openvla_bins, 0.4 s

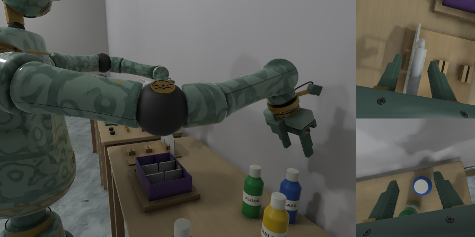R 315 76 583, 45 80 40, 39 23 -89, 56. L -54 -18 1059, 17 98 -13, -93 11 -36, 41. Base. Camera 438, 1 -97 -26

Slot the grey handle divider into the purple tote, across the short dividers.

128 128 128 128 128 128 129 127 124 127 128 128 128 1 128 128 128
